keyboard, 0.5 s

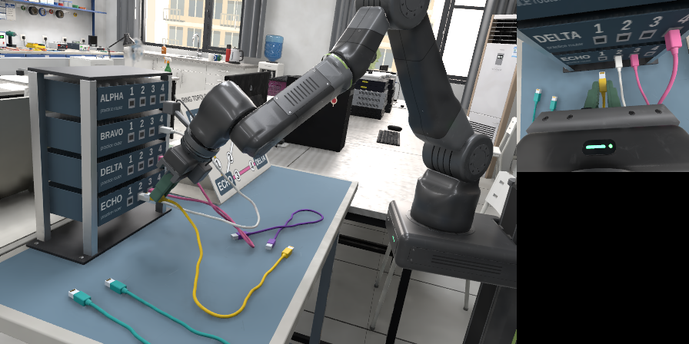R -159 299 767, -53 82 20, 35 0 94, 13. Camera 414, 3 29 96, 99 -11 0

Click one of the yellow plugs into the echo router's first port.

> a22 f20 w9 x13
